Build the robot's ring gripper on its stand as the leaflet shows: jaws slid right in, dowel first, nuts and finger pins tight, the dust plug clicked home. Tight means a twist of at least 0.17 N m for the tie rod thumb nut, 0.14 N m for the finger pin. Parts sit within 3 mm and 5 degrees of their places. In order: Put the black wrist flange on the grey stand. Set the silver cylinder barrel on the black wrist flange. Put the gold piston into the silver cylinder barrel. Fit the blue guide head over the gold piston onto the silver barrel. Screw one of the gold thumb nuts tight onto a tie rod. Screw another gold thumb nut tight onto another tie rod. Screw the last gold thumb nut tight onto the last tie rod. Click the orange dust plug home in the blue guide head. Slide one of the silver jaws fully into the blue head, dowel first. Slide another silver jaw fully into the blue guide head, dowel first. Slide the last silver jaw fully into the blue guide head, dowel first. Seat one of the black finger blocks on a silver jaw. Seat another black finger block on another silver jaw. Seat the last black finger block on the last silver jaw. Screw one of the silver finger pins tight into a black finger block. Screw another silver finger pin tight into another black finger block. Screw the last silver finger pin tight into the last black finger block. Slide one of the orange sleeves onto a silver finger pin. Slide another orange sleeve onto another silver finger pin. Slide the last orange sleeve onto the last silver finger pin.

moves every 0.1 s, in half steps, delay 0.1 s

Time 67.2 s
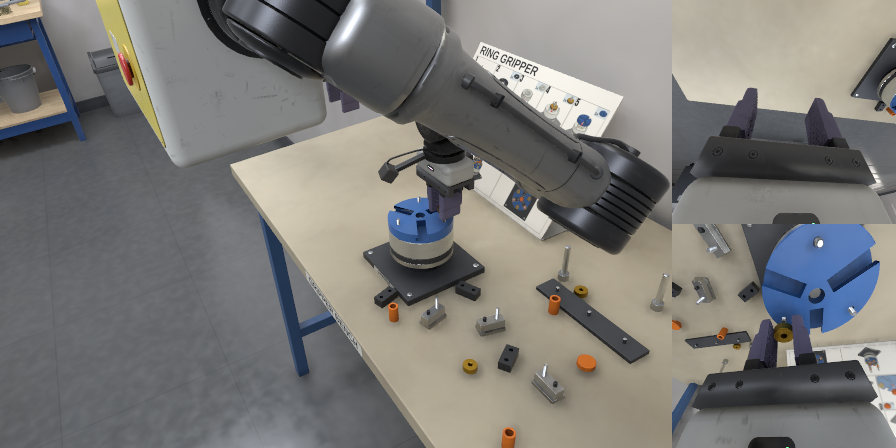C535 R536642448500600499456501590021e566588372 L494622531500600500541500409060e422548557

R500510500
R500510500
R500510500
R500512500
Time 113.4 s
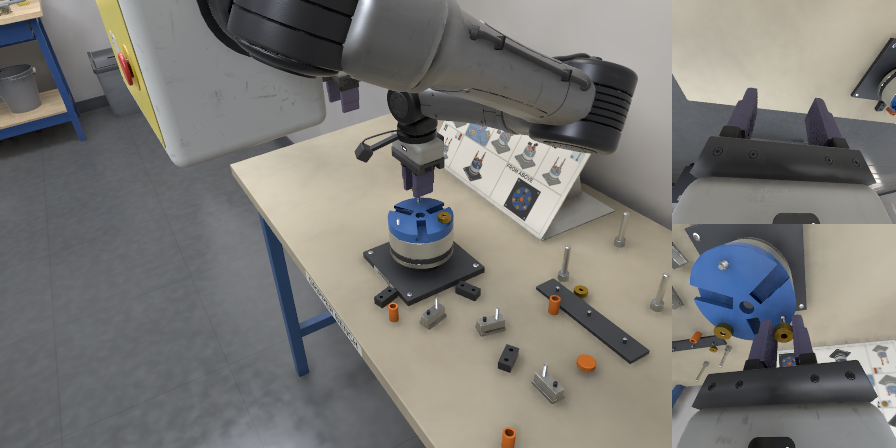C535 R527641466500600500456500590022e568574398 L494622531500600500541500409060e422548557

R500508500498498499500
R500510500
R500510500
R501512498
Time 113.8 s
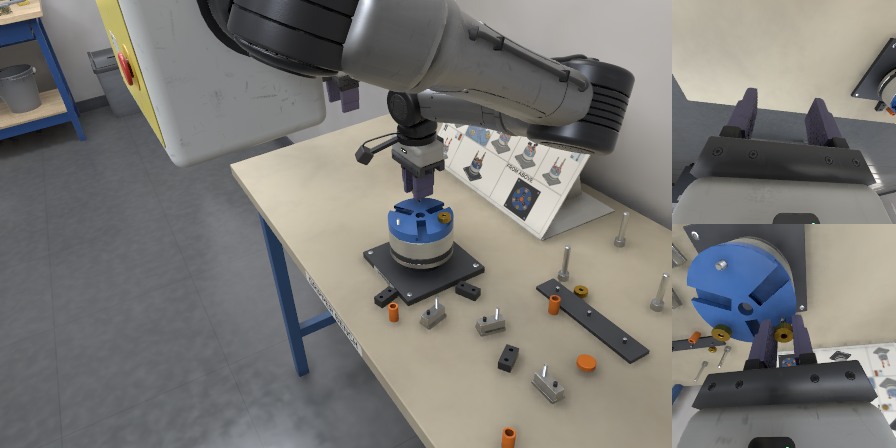C535 R527642466500600500455500589022e568575399 L494622531500600500541500409060e422548557

R501512498
R500510500
R500510500
hold
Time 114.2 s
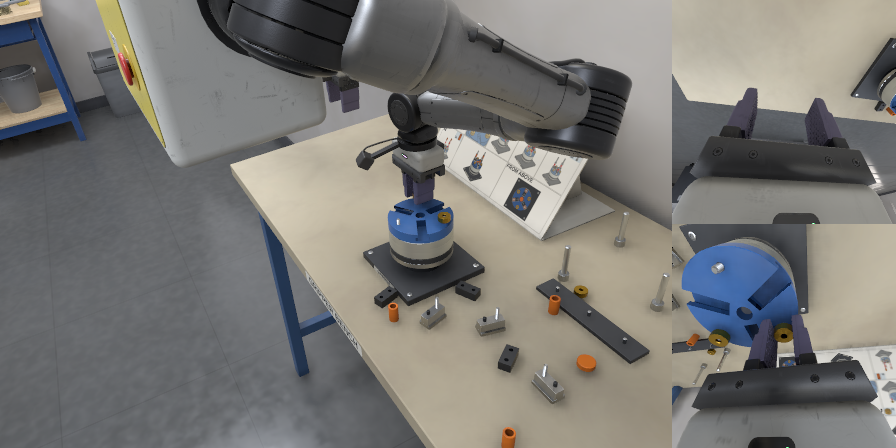C535 R527645466500600499455501589022e567576399 L494622531500600500541500409060e422548557

hold
R499502502501544498500 L500500500
R499504502501588498500
R499504502502610501500
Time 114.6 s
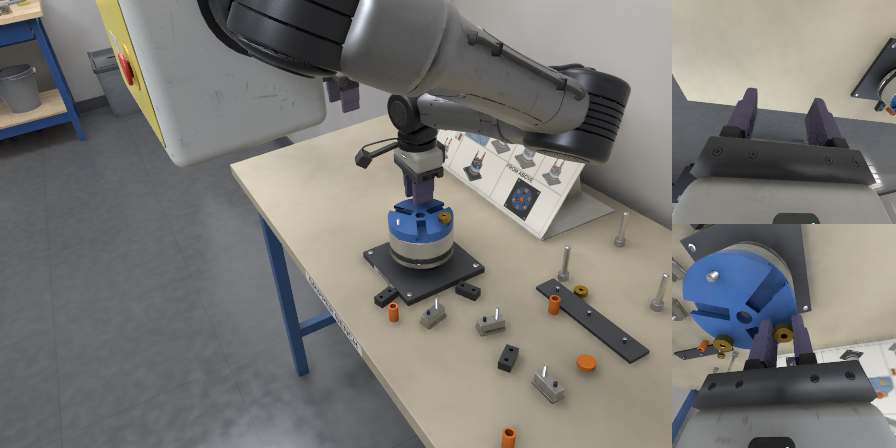C535 R527645466501600500473501596022e567577398 L495622531500600500541500409060e422548557

R499504502502610501500
R499504502500610500500e476538481
R499504502500612500500
R499504502502612501500
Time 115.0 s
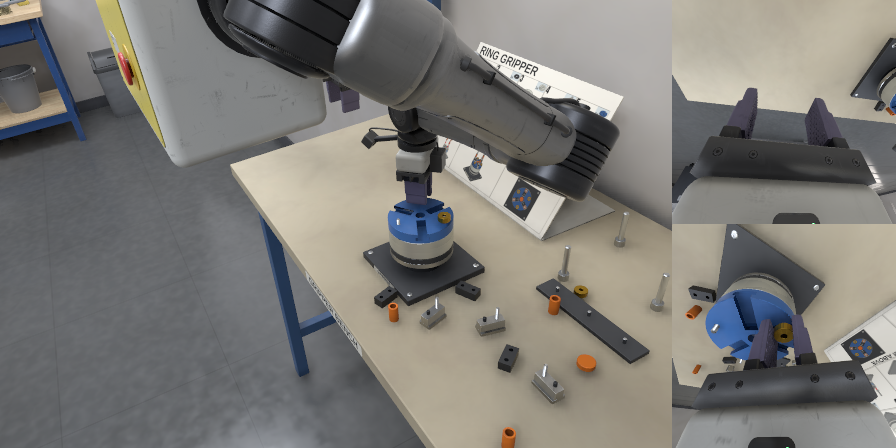C535 R527645466500600499549500587022e562585394 L495622531500600500541500409060e422548557

R499504502502612501500
R499504502500612500500
R499504502500612500500
R499504502502612501500
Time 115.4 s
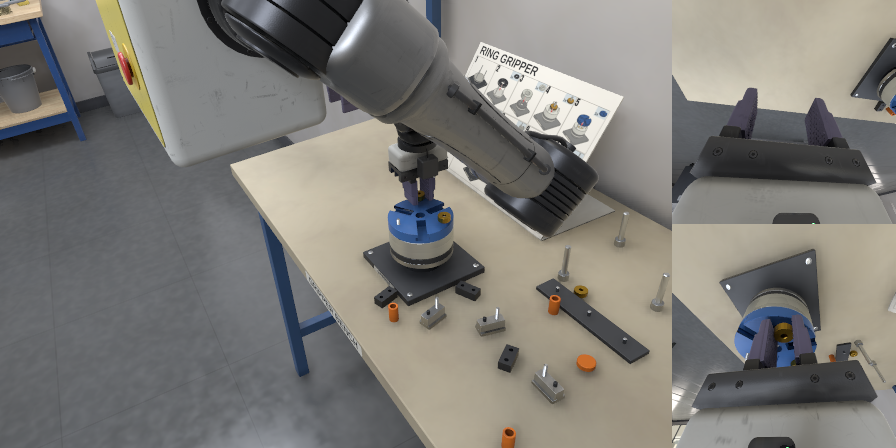C535 R527645466500600499596500526022e556594390 L494622531500600500541500409060e422548557

R499504502502612501500e457538487
R499504502500612500500
R501504503500612500500
R501504503500610500500
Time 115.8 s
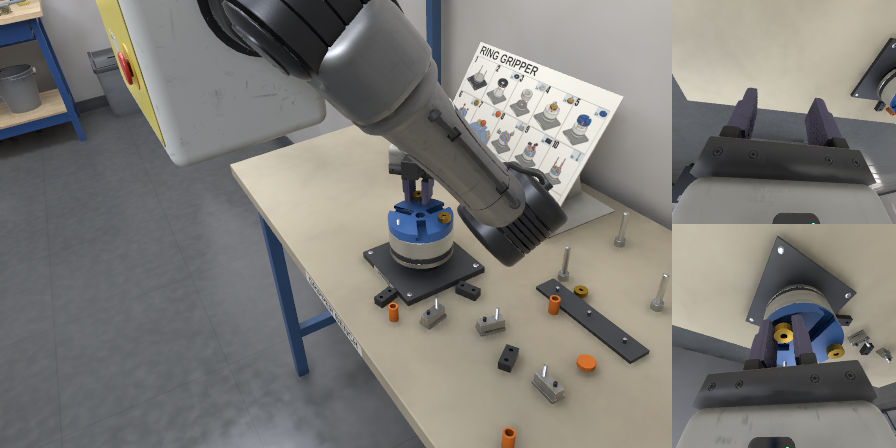C535 R527645466500600500586500450022e547602387 L494622531500600500541500409060e422548557

R501504503502610501500
R501504503502612501500
R501504503500612500500e439532500
R501504503500612500500
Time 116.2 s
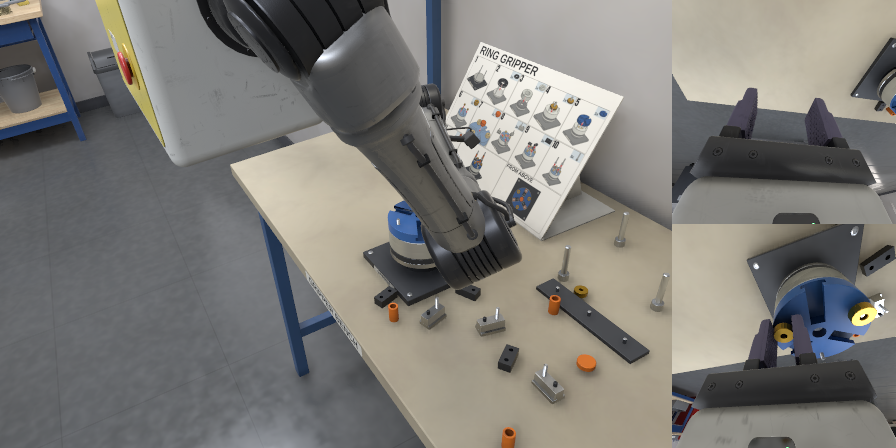C535 R527645466500600500525500403022e535609385 L494622531500600500541500409060e422548557

R501504503500612500500
R501504503500612500500
R501504503500604500510e434516506
R499504502500568500509
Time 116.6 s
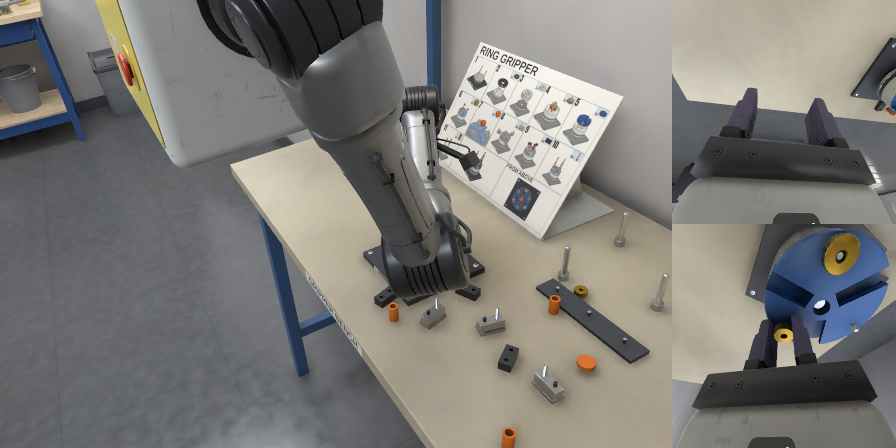C535 R527645466500600500449500414022e521615386 L494622531500600500541500409060e422548557

R499504502500528500500
hold
hold
hold
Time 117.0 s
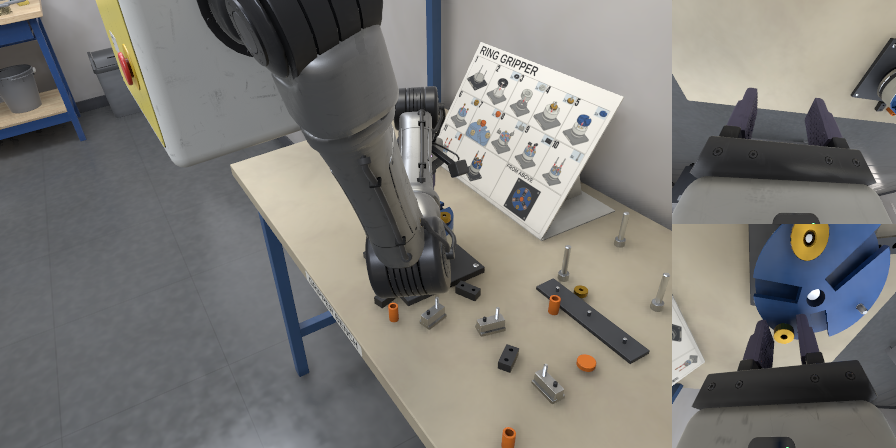C535 R527646466500600500433500426031e515616387 L494622531500600500541500409060e422548557

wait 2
R500500500500456500500
R501498498500410500500
R505498498500388500500e578478489
R502498501500386500500
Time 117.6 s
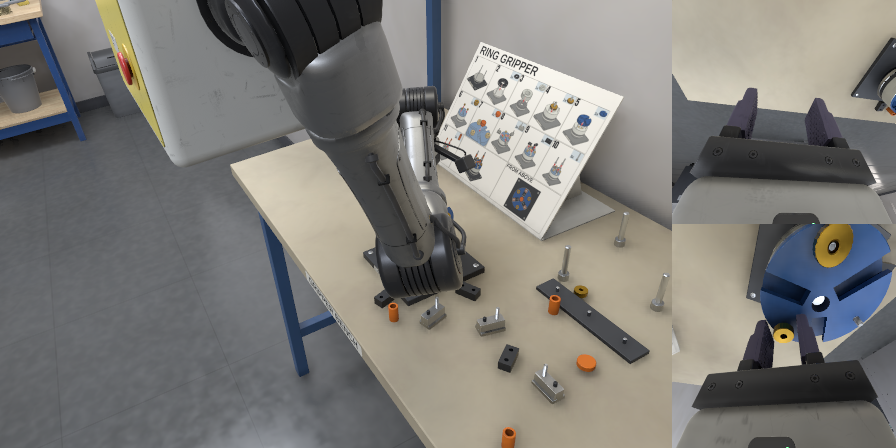C535 R527645466500600500458500409031e521615386 L494622531500600500541500409060e422548557

R500500500500384500500
R498498499502386501500
R501498498499386502500e569464502
R500500500499386502500
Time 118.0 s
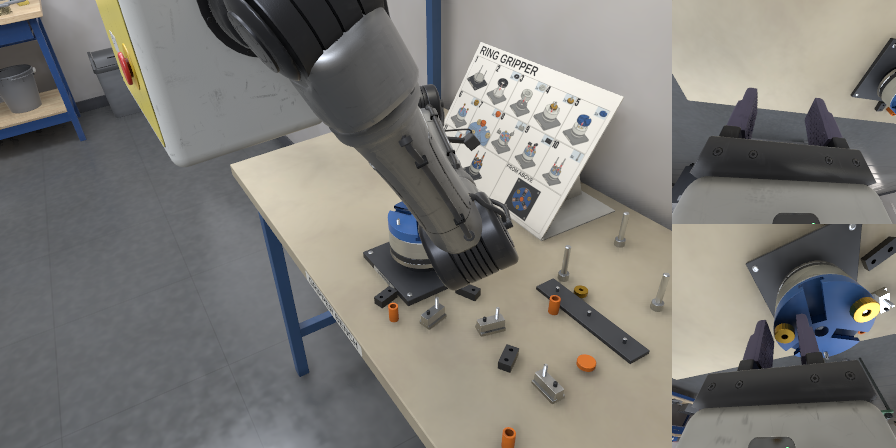C535 R527645466500600501538500408031e535609385 L494622531500600500541500409060e422548557

R502500501500386500500
R500500500500388500500
R500500500500388500500
R502500501499386502500
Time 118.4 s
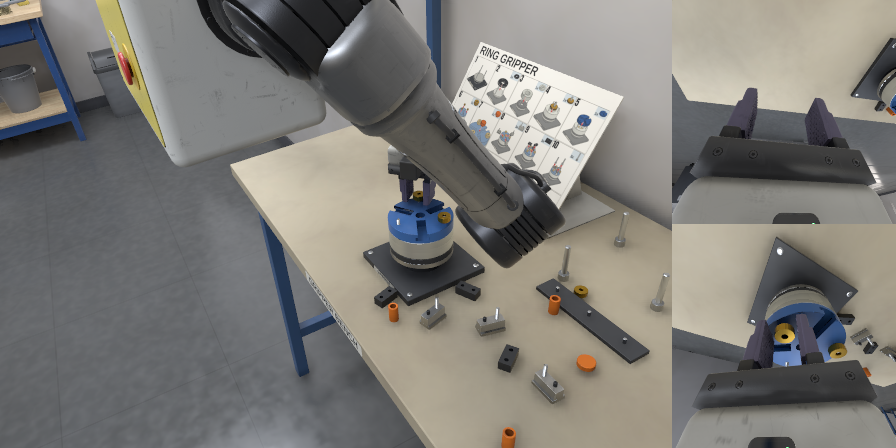C535 R527645466500600500594500465031e548601387 L494622531500600500541500409060e422548557

R500500500499386502500
R500500500500388500500e543454520
R500498500500388500500
R502498501500388500500
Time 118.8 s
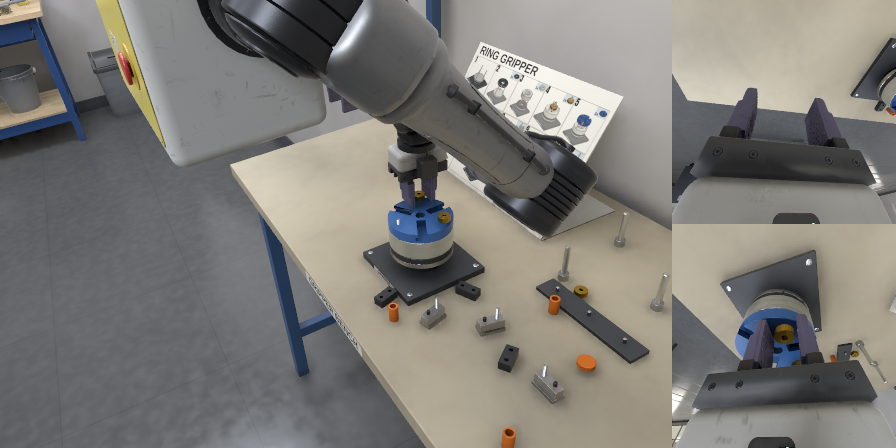C535 R527645466500600500590500544031e557593390 L494622531500600500541500409060e422548557

R500500500500386500500
R500500500500386500500
R500498500500386500500
R500498500499388502500
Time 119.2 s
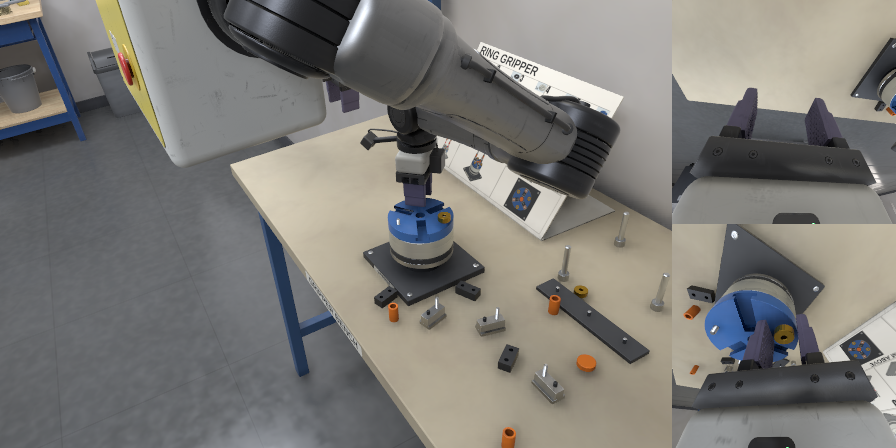C535 R527645466501600500529500596031e563584395 L494622531500600500541500409060e422548557

R499500502500386500500
R499500502500386500500
R500500500500386500500
R502500501500388500500
